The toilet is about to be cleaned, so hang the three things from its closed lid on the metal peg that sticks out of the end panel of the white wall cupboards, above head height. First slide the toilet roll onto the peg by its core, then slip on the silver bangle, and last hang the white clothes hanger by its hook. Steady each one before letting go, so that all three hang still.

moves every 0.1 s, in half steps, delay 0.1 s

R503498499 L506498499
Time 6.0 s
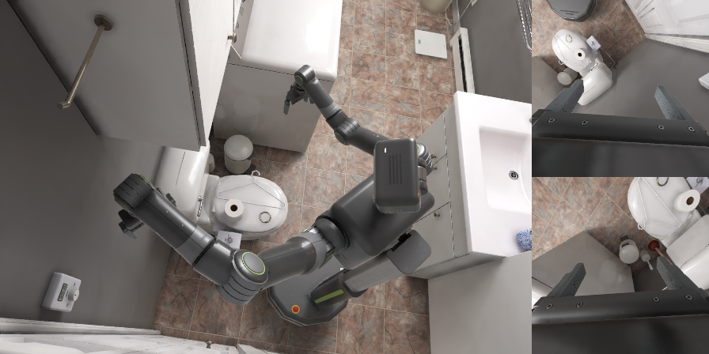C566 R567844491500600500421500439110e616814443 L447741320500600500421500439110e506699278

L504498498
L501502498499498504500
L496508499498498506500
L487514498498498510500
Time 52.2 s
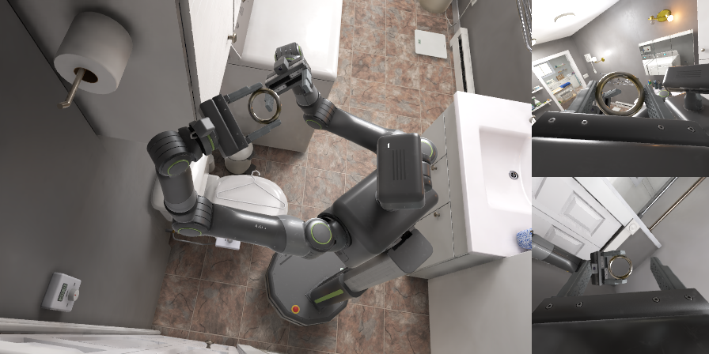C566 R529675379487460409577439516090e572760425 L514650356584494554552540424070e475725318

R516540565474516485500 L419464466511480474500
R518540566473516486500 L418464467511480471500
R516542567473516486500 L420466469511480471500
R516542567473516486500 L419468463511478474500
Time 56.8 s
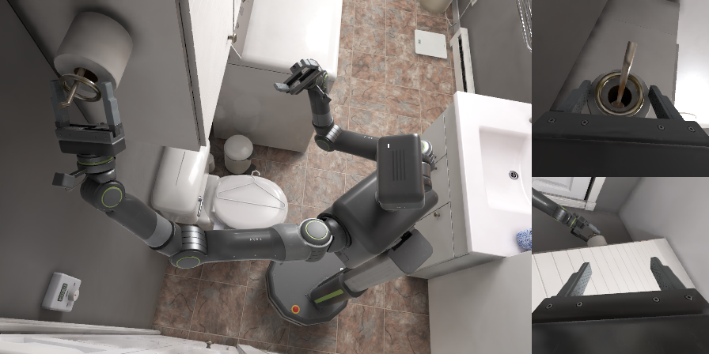C566 R535699416447432449565429528090e592802428 L430637354494425566597479485097e472738303

L506500499
L510512500494502501500
L514526500486502503500
L514536500481504504500
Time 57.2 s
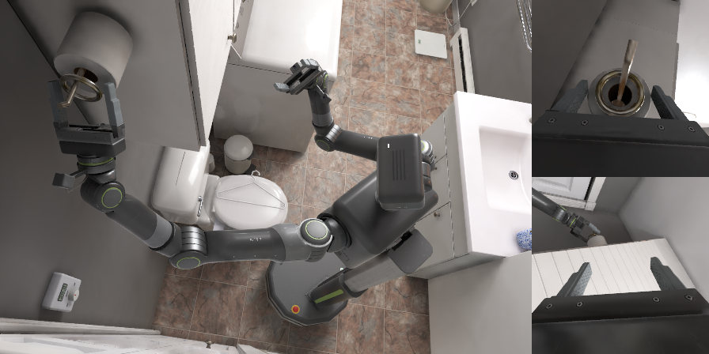C566 R535699416447432449565429528090e592802428 L430638354494426567597479485097e472739302

L514540500481504504500
L516542501481504504500
L516544501478506504460
L515546503478506504460
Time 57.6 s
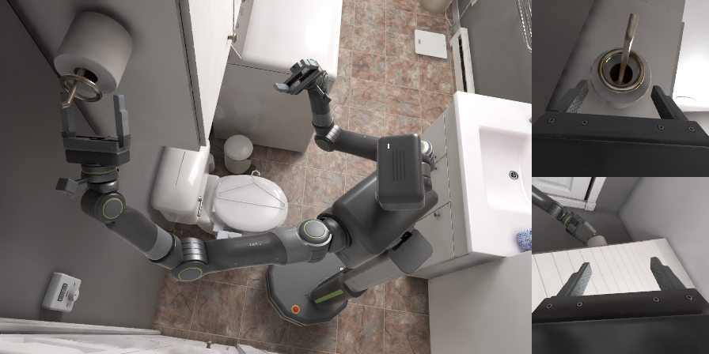C566 R535699416447432449565429528090e592802428 L432647354498437577597479486097e473741295

L511552505478504504460
L503570514475504505500
L495588521473504508460
L493602524472504509462
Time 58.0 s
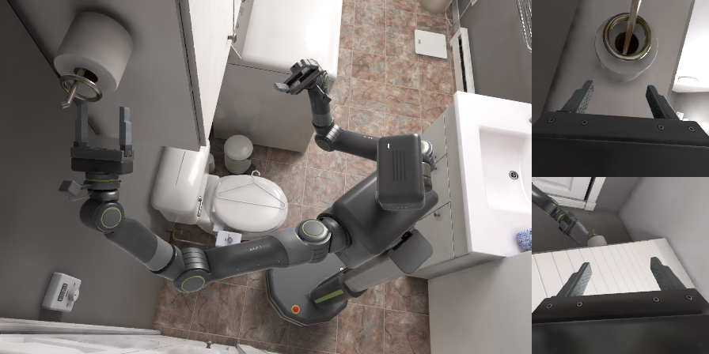C566 R535699416447432449565429528090e592802428 L433660356503452587597479486073e474743289

L493606524472504509500
L499586516477504508500
L503558509484504506500
L508528503
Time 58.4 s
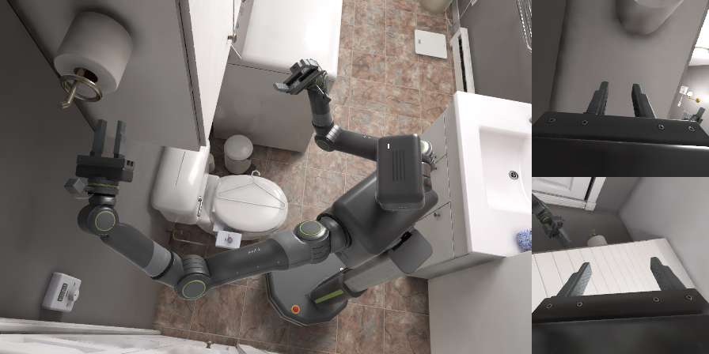C566 R534699416447432449565429528090e592802428 L430683361509471595598483486035e475748285

hold
hold
hold
L503520502495502504500
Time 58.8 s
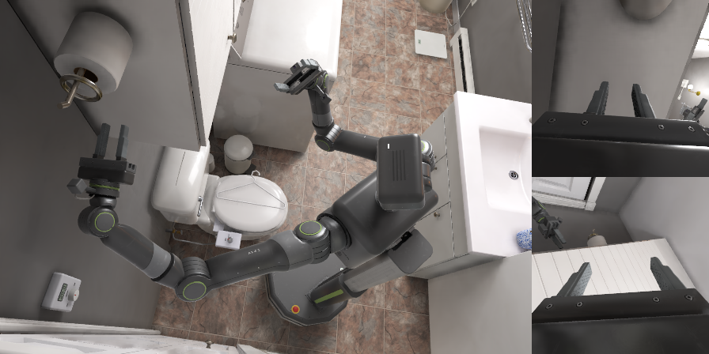C566 R535699416447432449565429528090e592802428 L431685361509473596598484486035e475748284

L503544507489502505500
L502570511484504506500
L504590512479506510500
L505604513478508511500
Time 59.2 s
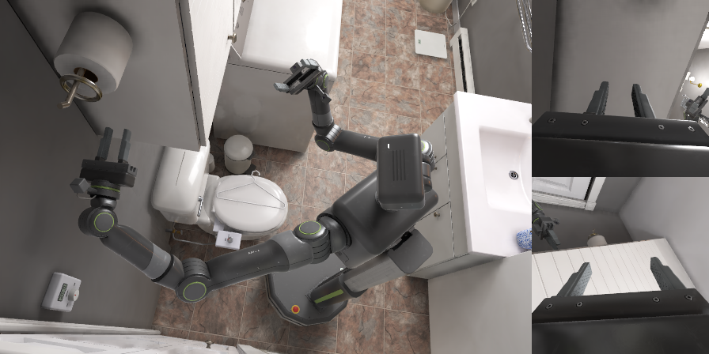C566 R535699416447432449565429528090e592802428 L430695363512481597598486485035e475751284

L508608513478508511500
L511608512478510511500
L514608512476512513500
L516608511478512511500
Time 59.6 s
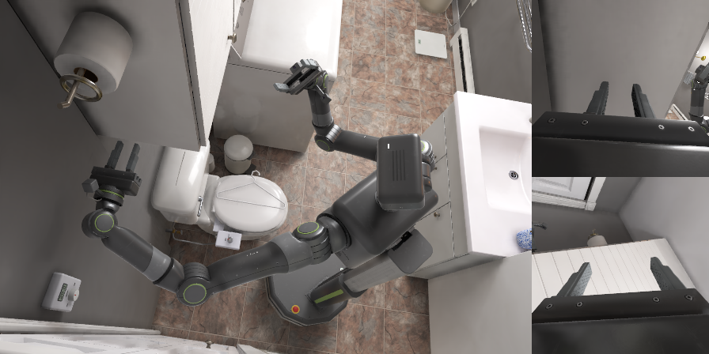C566 R535699416447432449565429528090e592802428 L431722367520501598598492480035e476759283

L519608511480512511500
L522606510480514511500
L524606512480516511500
L525604513482516512500
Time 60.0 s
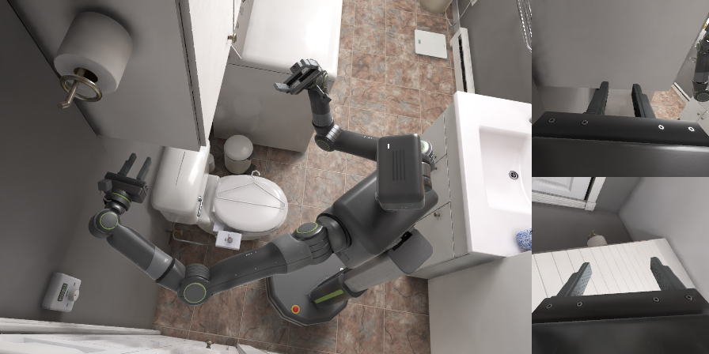C566 R535699416447432449565429528090e592802428 L434746369529518594596496471035e476767284

L527604517482516512500
L530602521482516512500
L533600523484518513500
L535598527484518513500
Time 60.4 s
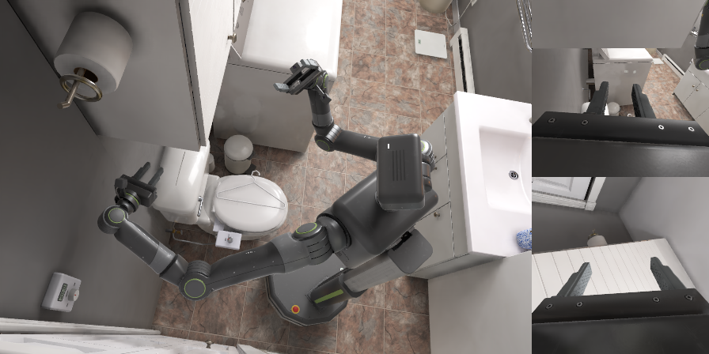C566 R535699416447432449565429528090e592802428 L438767373538531587592499461035e476775288

L537594531484518513500
L538590536485518514500
L541588543485518514500
L542584548485518514500
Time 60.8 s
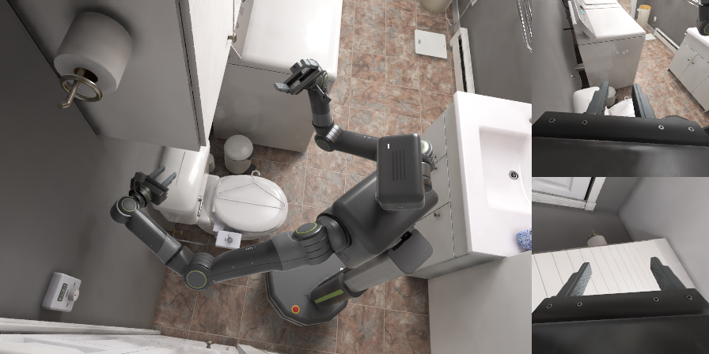C566 R535699416447432449565429528090e592802428 L445789380545545577585503448035e478785296

L544580552486518517500
L545574558487516518500
L547568562487516518500
L548562565486516520500
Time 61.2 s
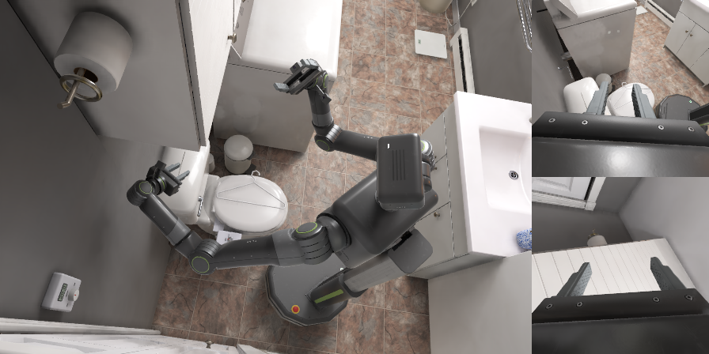C566 R535699416447432449565429528090e592802428 L455809394549559564576507435035e482798314

L550556569486516520500
L552550573485514521500
L554544574485514521500
L556538573485514521500
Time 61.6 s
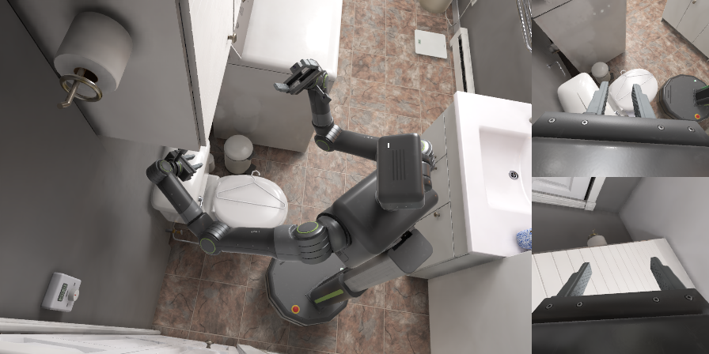C566 R535699416447432449565429528090e592802428 L465821408547571552567510427035e487803328

L558534574485512521500
L561528574484512523500
L562524572483512525500
L566520570481512524500
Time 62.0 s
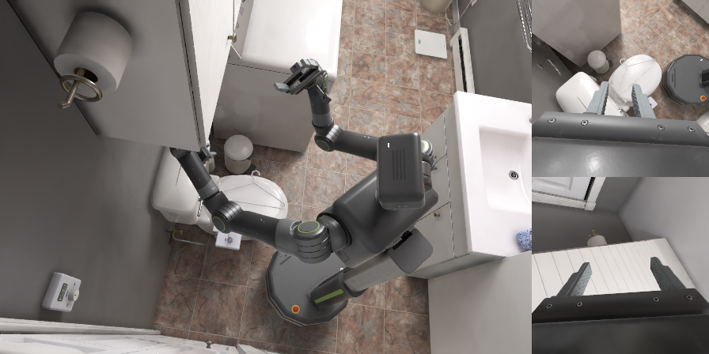C566 R535699416447432449565429528090e592802427 L477829425539584539557511419035e498806347

L570516568481512524500
L575508564481512524500
L578502559480510522500
L581494556478512524500
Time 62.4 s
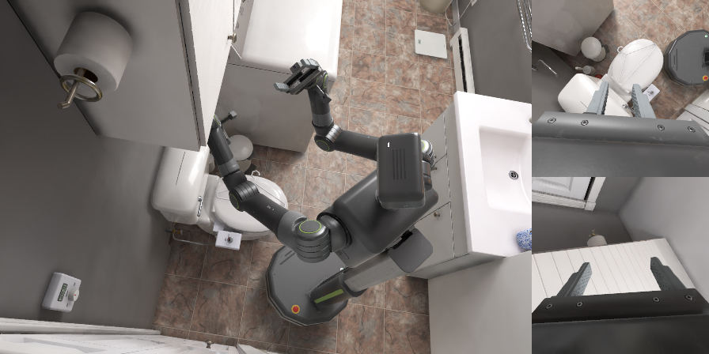C566 R535699416447432449565429528090e591802427 L492833440526594523548508412035e512804367

L580486553480512525500
L577478546483512525500
L571474537484512523500
L554476528489510519500
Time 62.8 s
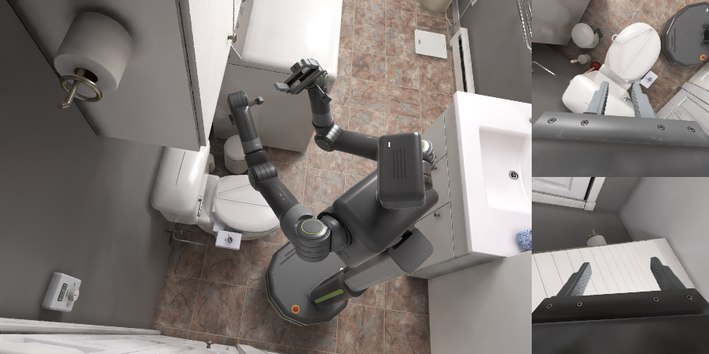C566 R535699416447432449565429528090e591802427 L509831453510599506538502408035e528796382

L537482516494506513500
L518490505
L504496498
hold
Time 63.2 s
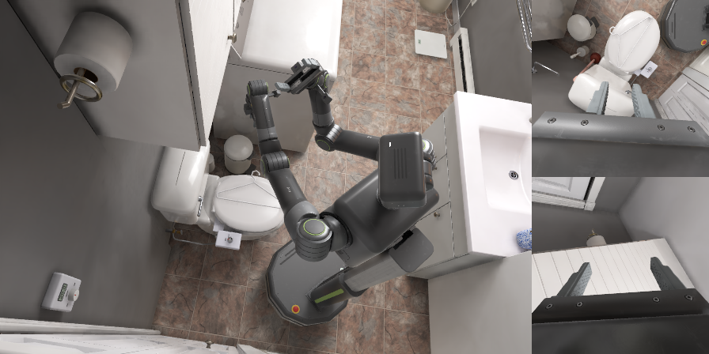C566 R536699416447432449565429528090e591802427 L518827458500600500533500406035e536790389

hold
hold
hold
L502498494
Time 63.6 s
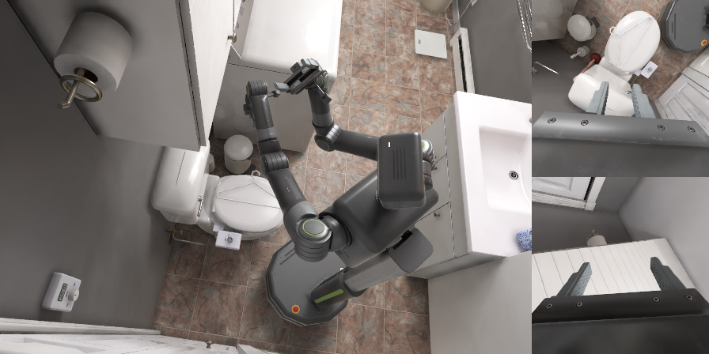C566 R535699416447432449565429528090e592802427 L518827458500600500534500406035e536790388

L500498493
hold
hold
hold
hold
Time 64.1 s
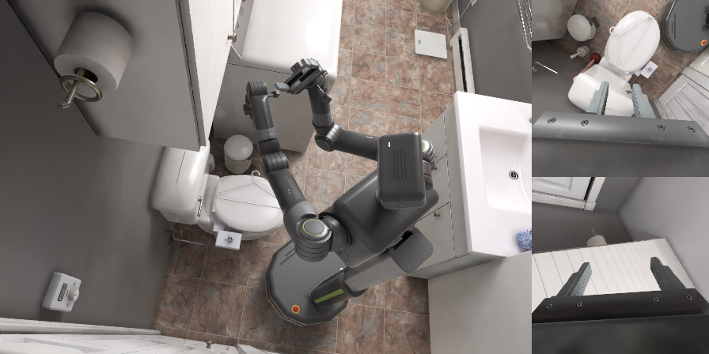C566 R535699416447432449565429528090e592802427 L517827457500600500534500406035e536790388

R502500497 L501500496
R502506497e503504507 L501506496e495498504
R501514496e501512506 L501514496e497506505
R501520496e501520506 L502520497e497512505
R501528496e502526504 L502526497e498520503
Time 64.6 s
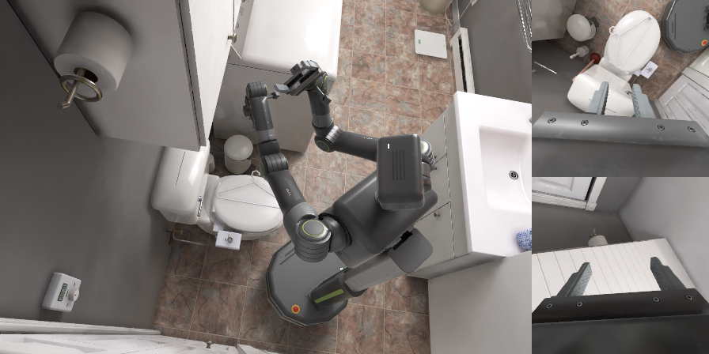C566 R535702416447432449565429528090e592805427 L517830457500600500534500406035e535794388

R502536497e502534504 L502534497e498528503
R502542497e502540504 L502542497e498532503
R503546495e503544502 L501548496e498536503
R502550494e503546499 L501550496e497536501
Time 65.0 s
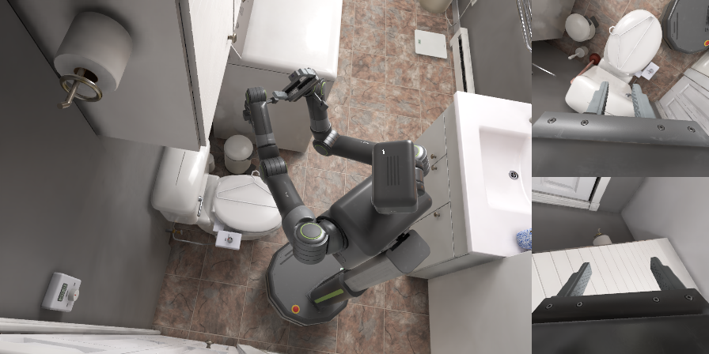C566 R535712416447432449565429528090e592814427 L517840457500600500534500406035e536803388

R501546496e504544501 L501546496e498534503
R502540497e502538504 L502538497e498532503
R502538497e503538507 L502536497e498532503
R502538497e501538506 L502538497e498532503
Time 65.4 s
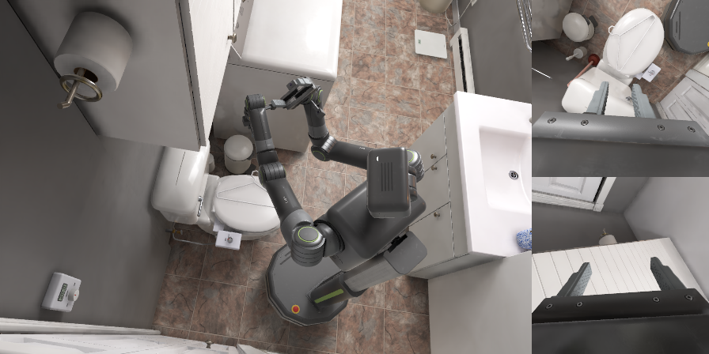C566 R535721416447432449565429528090e592822426 L517849457500600500534500406035e536810388

R502538497e502538504 L501540496e498532503
R501538496e502536504 L501536496e498530503
R502540494e502538504 L501538496e498530503
R502538494e501538506 L502536497e498530503
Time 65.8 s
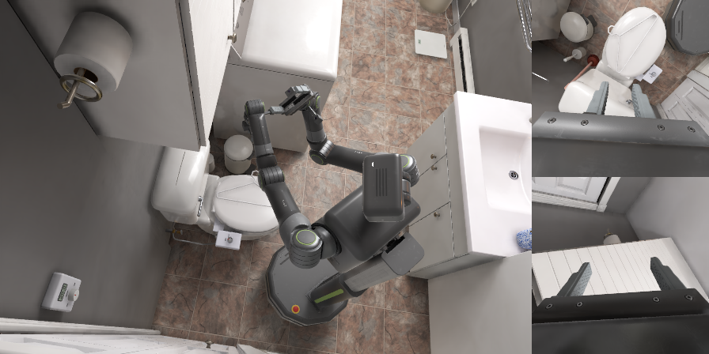C566 R535731416447432449565429528090e592833426 L517859457500600500534500406035e536821388

R502540497e501540506 L502540497e498532503
R502538497e503538507 L502538497e498532503
R502540497e502538504 L502540497e498532503
R501538496e502538504 L501538496e498532503
